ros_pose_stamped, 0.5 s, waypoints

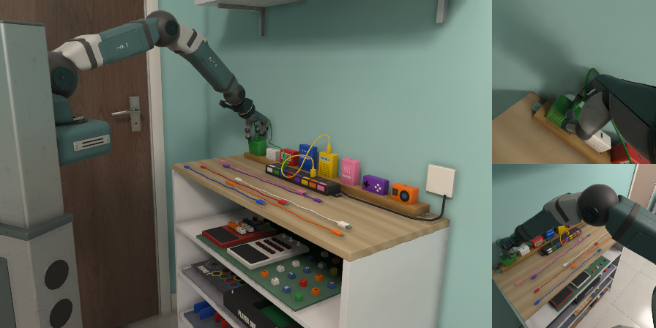R 796 -209 79, 21 10 -97, 86 -49 14, 7, tips 20 31 107, 18 61 108, 7 45 62. Base. Camera -671 -816 376, 89 39 -24, 41 -91 1
pose: {position: {x: 0.7960, y: -0.2090, z: 0.0791}, orientation: {x: 0.856, y: 0.504, z: 0.118, w: 0.013}}
gripper: {position: 0.0067}
thumb: {thumb_x: 0.0200, thumb_y: 0.0313, thumb_z: 0.1065}
index: {index_x: 0.0180, index_y: 0.0606, index_z: 0.1085}
middle: {middle_x: 0.0068, middle_y: 0.0453, middle_z: 0.0622}
base: {forward: 0.0000, left: 0.0000, turn_left: 0.000}

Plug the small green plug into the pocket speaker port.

pose: {position: {x: 0.7858, y: -0.2184, z: 0.1042}, orientation: {x: 0.858, y: 0.500, z: 0.114, w: 0.014}}
gripper: {position: 0.0085}
thumb: {thumb_x: 0.0200, thumb_y: 0.0310, thumb_z: 0.1066}
index: {index_x: 0.0180, index_y: 0.0628, index_z: 0.1085}
middle: {middle_x: 0.0068, middle_y: 0.0453, middle_z: 0.0623}
base: {forward: 0.0001, left: 0.0000, turn_left: 0.000}
